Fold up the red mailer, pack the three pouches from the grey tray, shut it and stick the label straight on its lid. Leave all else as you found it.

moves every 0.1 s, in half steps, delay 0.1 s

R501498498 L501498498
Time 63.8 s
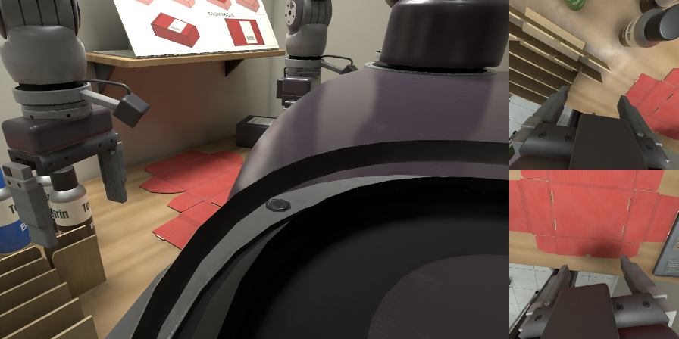C525 R524556403500600501538500592094e530430389 L450559335500600500538500593094e473441307

B498497497
B492489489
B483479478
B474469467
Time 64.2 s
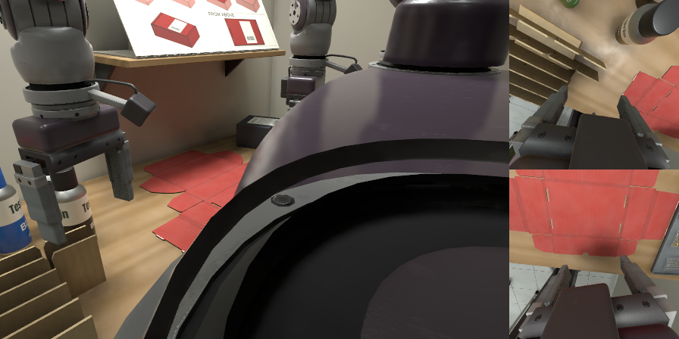C525 R528556404500600501540499592094e533431390 L453560339501600500540500592094e475441309

B467461459
B463454453
B460451449
B459451448
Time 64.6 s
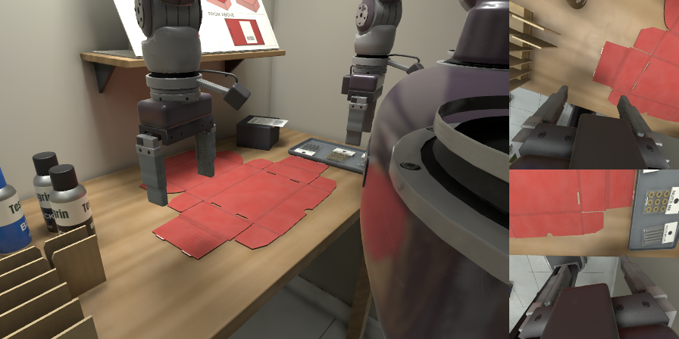C525 R563556416500600501551500586094e562430400 L481559360500600500551500586094e495441326

B460453450
B464457454
B470464461
B477472470
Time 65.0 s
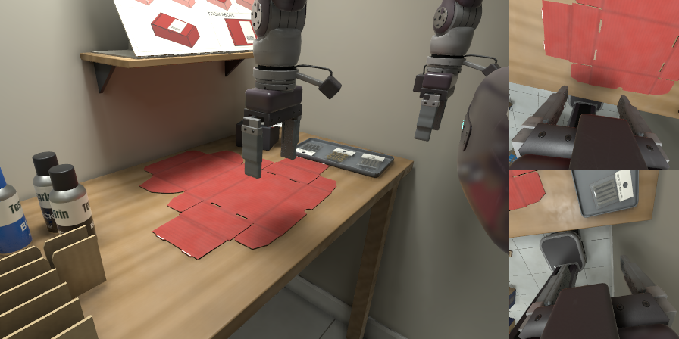C525 R603556423500600500563500578094e600430408 L514559380500600499563500578094e523441344

B485482481
B494492492
hold
hold
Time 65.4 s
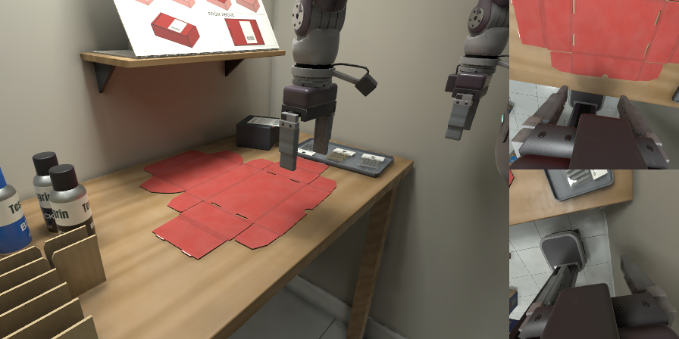C525 R617556424500600501567500575094e617430409 L525559385500600500566500575094e536441351

hold
hold
hold
hold
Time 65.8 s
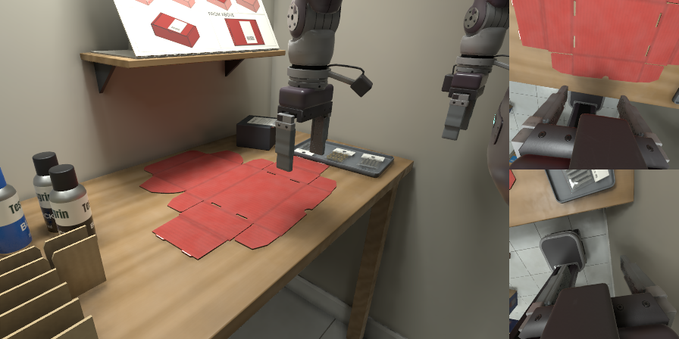C525 R616556424500600500566500575094e617431409 L524559385500600499566500575094e536442351

hold
hold
hold
hold
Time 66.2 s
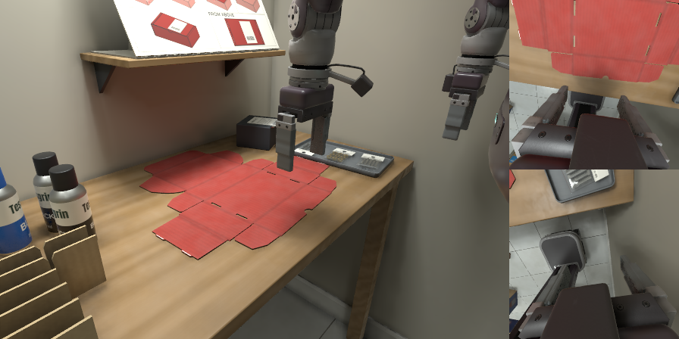C525 R616556424500600500566500575094e617430409 L524559385500600500566500575094e536442351

R472504497 L475504492502500501494
R438512496 L446512486501500503479
R404520496500498500500 L416522481503500503500
R387524499 L397526479503500503480
